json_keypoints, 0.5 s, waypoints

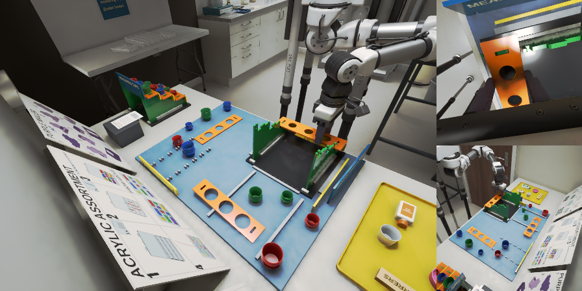R 533 139 92, -1 0 -100, 99 -12 -1, 53. Base. Camera 1145 234 554, -56 -51 -66, -61 79 -9
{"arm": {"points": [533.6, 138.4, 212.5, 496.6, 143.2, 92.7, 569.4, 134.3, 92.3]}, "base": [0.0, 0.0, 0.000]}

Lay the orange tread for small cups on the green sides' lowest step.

{"arm": {"points": [533.5, 138.5, 206.5, 501.5, 142.6, 86.6, 564.5, 134.9, 86.3]}, "base": [-0.4, 0.2, 0.000]}
